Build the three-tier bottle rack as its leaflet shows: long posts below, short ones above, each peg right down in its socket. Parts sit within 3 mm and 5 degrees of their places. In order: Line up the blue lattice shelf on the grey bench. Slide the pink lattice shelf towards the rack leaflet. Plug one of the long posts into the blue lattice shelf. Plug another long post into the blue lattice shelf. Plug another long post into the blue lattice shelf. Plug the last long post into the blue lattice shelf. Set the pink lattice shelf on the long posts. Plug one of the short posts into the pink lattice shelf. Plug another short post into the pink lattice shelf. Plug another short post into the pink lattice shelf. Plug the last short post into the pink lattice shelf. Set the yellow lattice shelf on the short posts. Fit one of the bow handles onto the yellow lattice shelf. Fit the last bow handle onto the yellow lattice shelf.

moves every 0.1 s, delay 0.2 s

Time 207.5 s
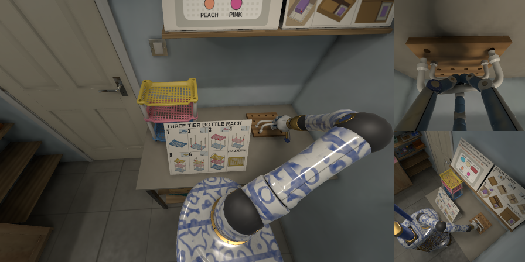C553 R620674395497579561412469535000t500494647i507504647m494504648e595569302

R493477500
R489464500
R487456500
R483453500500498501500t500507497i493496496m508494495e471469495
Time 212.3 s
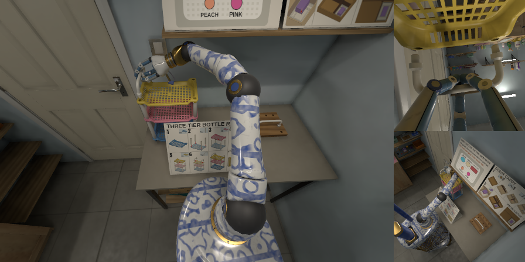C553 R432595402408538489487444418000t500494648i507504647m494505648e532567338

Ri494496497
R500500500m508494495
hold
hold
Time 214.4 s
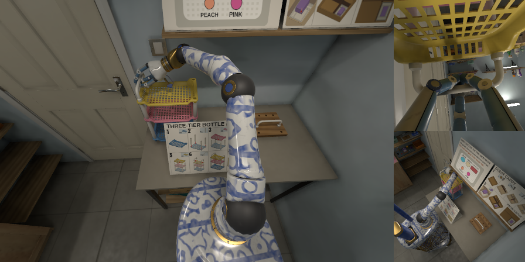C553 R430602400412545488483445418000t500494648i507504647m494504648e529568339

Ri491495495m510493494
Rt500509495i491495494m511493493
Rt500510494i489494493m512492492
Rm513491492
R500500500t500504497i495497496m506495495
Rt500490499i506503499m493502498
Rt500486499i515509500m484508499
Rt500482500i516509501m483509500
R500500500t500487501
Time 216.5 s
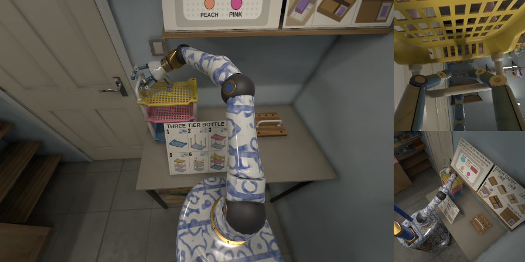C553 R430603400412545488483445418037t500473647i524513647m477513647e529568339

R501500500
R508495501499500502500
R518490502499500504500
R524488502500501506500
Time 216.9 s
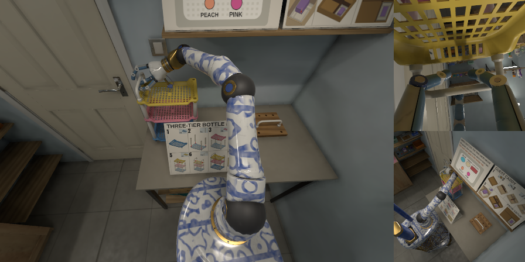C553 R431603401411545488484445418037t500473647i524513647m477513647e529568339

R527487501501502507500
R527487498503505506500e527483486
R526487494506509506500
R525488491509511505500
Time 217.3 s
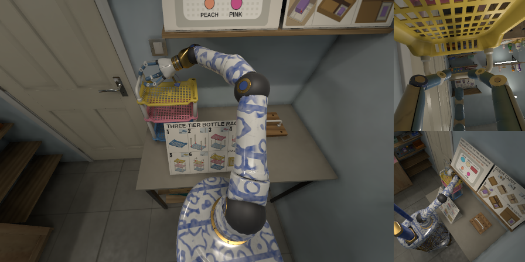C553 R441597401407537491486445418038t500473647i524513647m477513647e538566337

R526488490510512505500
R526488491510513505500
R526489490510513505500e540492471
R525490490510513505500e548506477
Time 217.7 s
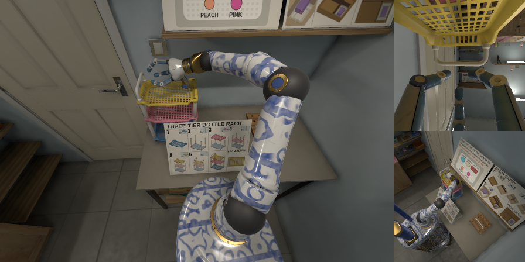C553 R453591399405529513475455415038t500473647i524513647m477513647e552555325

R527490491510513504500e556520483
R533492491508513503500e558529484
R540495492507514503500e554530479
R545503494503512500500e541521473
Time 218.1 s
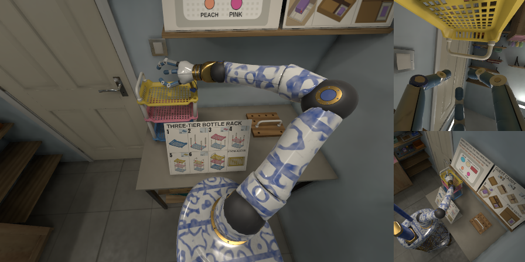C553 R465587395409520536459465415038t500473647i524513647m477513647e573556314

R547511496499510497500e527508469
R548516499496509496500e518500468
R548518499494508496500e513497469
R548519499494507495500e510495470
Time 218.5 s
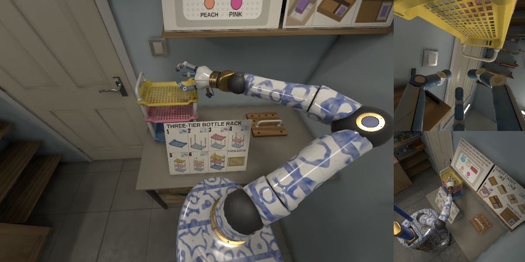C553 R486588393417519553444469423038t500473647i524513647m477513647e591565302

R548519500494507495500e506493471
R549519500494508495500
R548518500494508495500
R548518500494508495500
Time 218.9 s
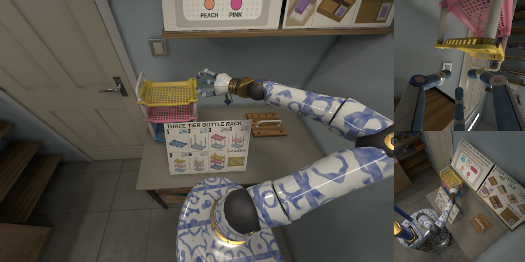C553 R508597393426528560433467433038t500473647i524513647m477513647e597564288

R548518500494509495500
R548517500495509495500
R548517500495510495500
R548518500495512496500
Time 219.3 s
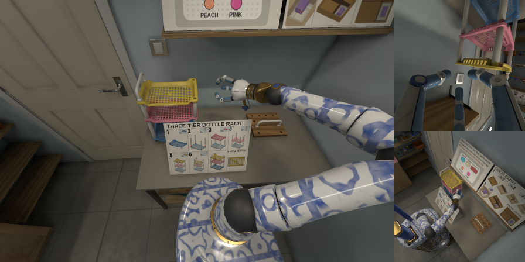C553 R529605393436538567423467445038t500473647i524513647m477513647e596560277

R547518500496513497500e492491487
R547517501496515496500e491490490
R547518501496516496500e493492492
R546519501496516497500e494494495
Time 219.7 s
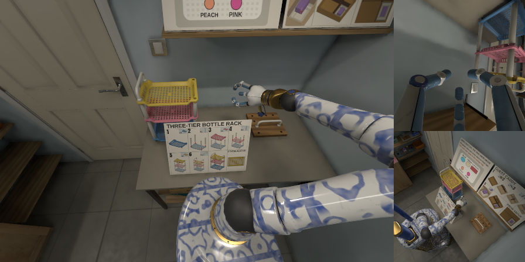C553 R551613393451546574413468462038t500473647i524513647m477513647e594557270

R546521501496516498500e495495499
R545524501495515498500
R543527501493513499500
R540530501492511500500
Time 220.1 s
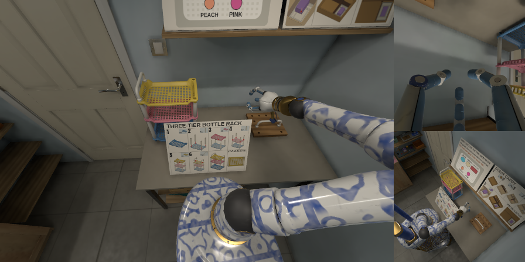C553 R572622393471552580406470486038t500473647i524513647m477513647e593555268

R538532500491510500500
R538534500490509501500
R538534500490509501500
R537534500491509501500
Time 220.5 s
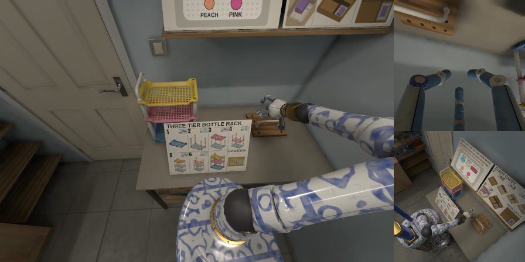C553 R591636393483562577405469504038t500473647i524513647m477513647e593556273

R537534500491509501500
R537535500490509501500
R536535501490509501500
R531535505492508501500
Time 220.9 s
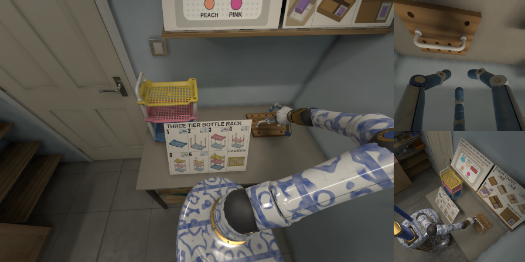C553 R607652393490571569408468520038t500473647i524513647m477513647e595560283

R524536511494506501500
R512530514496503500500
R503522514
R499512509
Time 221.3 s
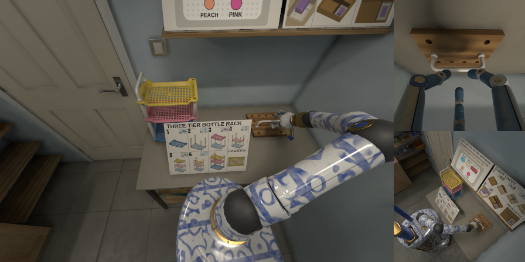C553 R620668395495578562411468532038t500473647i524513647m477513647e597568295

hold
R499500500500501500500
R499499500
hold
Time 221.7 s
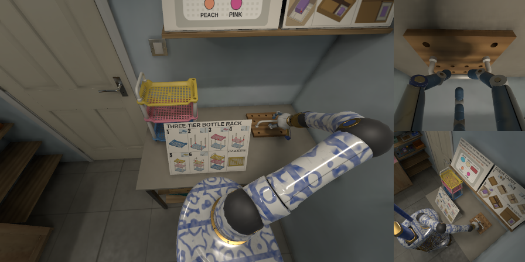C553 R620673399495579561411469533038t500473647i524513647m477513647e598572300

R500501501
R498506506500501499500
R496512512500502499500
R497516515
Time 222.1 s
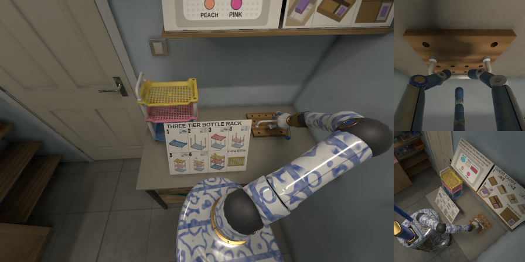C553 R620673399496579561411469534038t500473647i524513647m477513647e598572301

R499518515t500503500i498499500m502499500
R500518514t500506500i495498500m505498500
R499515512t500506500
R499509507t500506500i495497500m505497500
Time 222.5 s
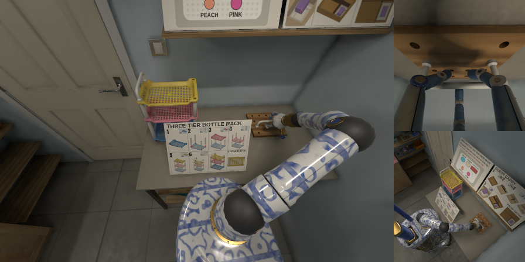C553 R619681405497579561411470535035t500475647i523513647m478513647e598578307

Rt500506500i496497500m504497500
R500500500t500506500i496497500m504497500
Rt500506500i495497500m505497500
Rt500506500i495497500m505497500
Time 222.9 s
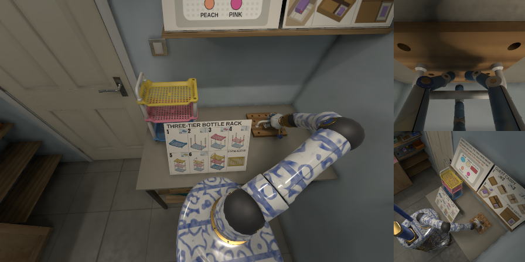C553 R618684408497579561411470535021t500483647i517510647m483510647e598582310

Rt500506500i495497500m505497500
Rt500506500i495497500m505497500
Rt500506500i495497500m505497500
Ri495497499m505497499
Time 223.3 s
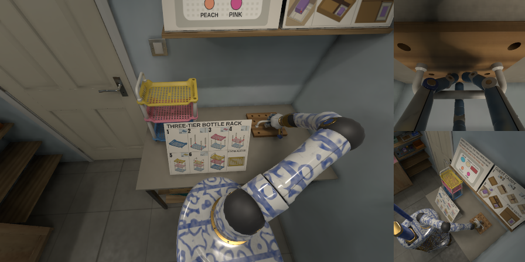C553 R618684408497579561411470535008t500491647i511506647m489506647e598582310

Rt500503499i494497499m505497499
R500499500t500505498i496498498m504497498
R500494500t500506497i494497497m506497497
R500488500e494490501
R500485500
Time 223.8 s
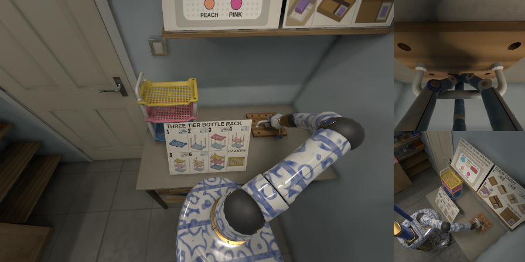C553 R618684408497579561411470535000t500494648i507505648m492504647e598582310

R499483500i495496497m505496497
R499484500t500507496i492494495m508494495
R500486500t500506497i494496496m506496496
R500492500
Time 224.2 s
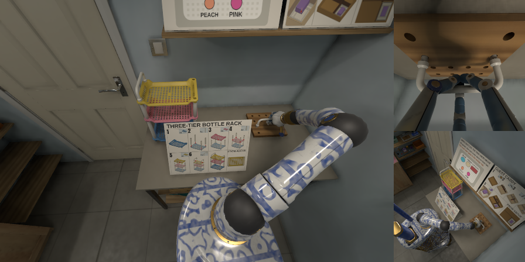C553 R618678408497579561411470535000t500495647i507505647m493505647e595577310

hold
hold
R497489500
R494477499
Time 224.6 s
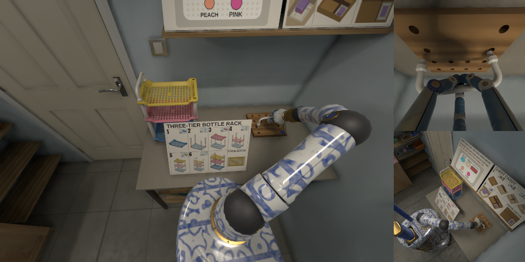C553 R618674408497579561411470535000t500495647i507505647m493505647e594575309

R490465499
R487458499
R482454498500498501500m506495496
R479454498502496501500t500507497i493495496m508495496
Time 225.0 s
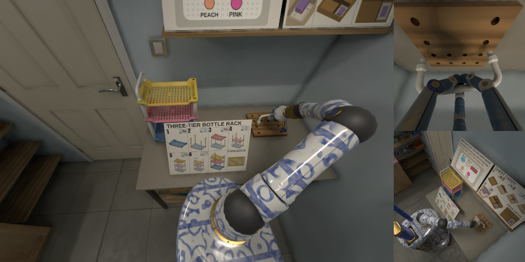C553 R616665408498579562411470535000t500495647i507505647m493505647e591568307

R473458496503492502500t500508496i491494495m509494495
R467463495505488503500i490494494m510493494
R464468495506486504500t500509495i489493493m511493493
R463472494507484504500t500510495i488492493m512492493
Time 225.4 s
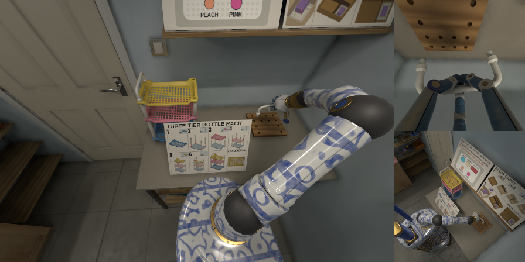C553 R606645407493577563410468529000t500495647i507505647m493505647e583556301

R463474495507483504500e505496482
R462475495507483505500e505498485
R462477495507483506500t500511494e507501488
R463478496506484506500e508504491
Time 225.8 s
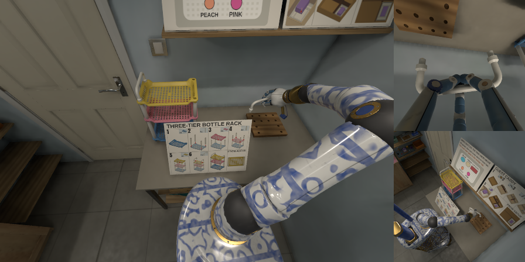C553 R590632405475570567408462505000t500495647i506505647m494505647e584552292

R464479497506484507500e509506495
R464479497506483507500
R465480498505483507500
R465481499505484508500
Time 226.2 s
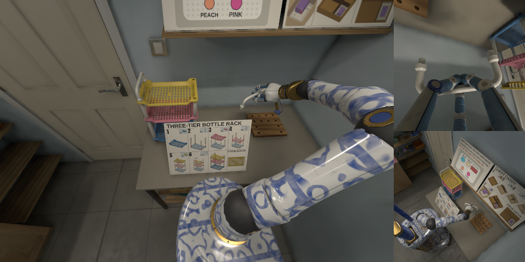C553 R573622403454561564413455480000t500495647i506505647m494505647e586552288

R465481499505484508500
R466481499505484508500
R465481499505484508500
R465482499504484507500
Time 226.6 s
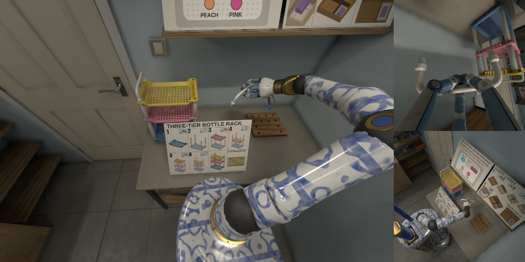C553 R557613402434551555425449457000t500495647i506505647m494505647e589556290

R465482500504484507500
R465484501504484508500t500509495i490493494m510493494
R464485501503484509500i491494494m509494494
R464485502502484508500t500507496i492495495m508495495
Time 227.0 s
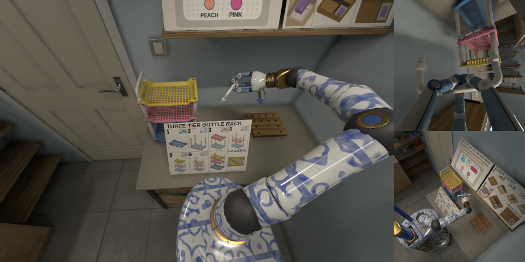C553 R541605401418540540443446438000t500495647i506505647m494505647e591561296

R464486503502484508500
R464487504501484508500i492494495m508494495
R464488504501485508500i491494494m509494494
R464489504501485509500t500509495
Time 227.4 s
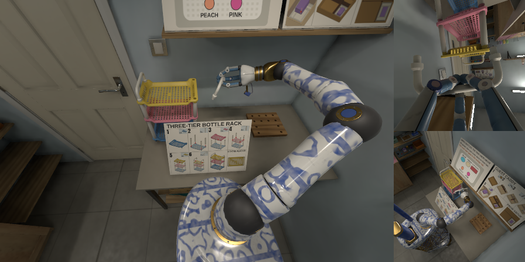C553 R524598402406529520467443425000t500495647i507505647m494505647e590568308

R466490504500486508500t500506497i494496496m506496496
R469491504500488506500
R475495502500492500500i494496497m506496497
R483501500500497494500
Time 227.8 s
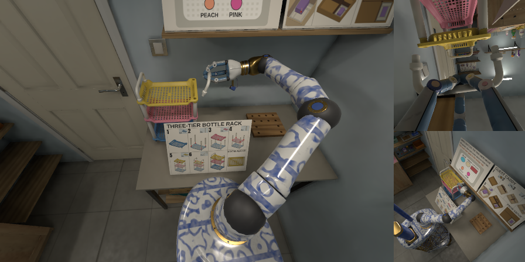C553 R508593403402517497492441420000t500495647i507505647m493505647e583577323

R488503499501500492500
R489503500501500491500t500505497
R489503500500500490500
R488503499500500490500
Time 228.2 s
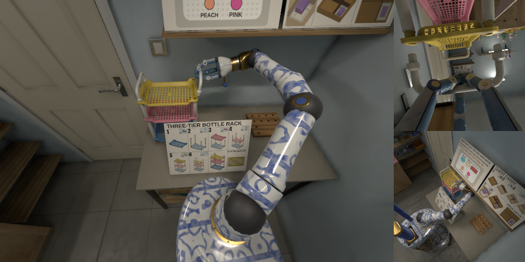C553 R499593403403522490495441419000t500495647i507505647m493505647e577576329

R490503499501500492500
R493502500501501493500
R496501500
R498501500500500498500
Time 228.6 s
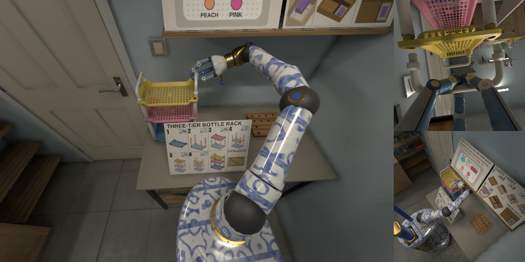C553 R495595403407535490487443419000t500494647i507505647m493505647e571571329

hold
hold
hold
R499500502501499500500
